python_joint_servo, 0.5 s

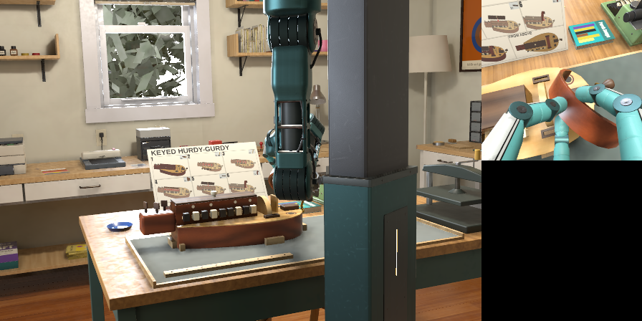R joints 67 -8 130 58 -73 89, 368 -327 234, 52 -51 -68, -85 -38 -37, 20, tips 0 -1 150, 24 14 152, -22 13 152. Torso joints 727. Base. Camera -636 1054 503, 63 -76 -14, -77 -64 -3
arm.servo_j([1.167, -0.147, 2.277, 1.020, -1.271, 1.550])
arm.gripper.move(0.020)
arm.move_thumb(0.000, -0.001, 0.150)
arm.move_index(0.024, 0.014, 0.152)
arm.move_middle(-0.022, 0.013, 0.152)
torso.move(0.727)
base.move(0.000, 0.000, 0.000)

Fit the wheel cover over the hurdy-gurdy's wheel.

arm.servo_j([0.939, -0.087, 2.227, 0.642, -0.855, 2.464])
arm.gripper.move(0.005)
arm.move_thumb(0.000, -0.002, 0.149)
arm.move_index(0.004, 0.009, 0.144)
arm.move_middle(-0.001, 0.008, 0.143)
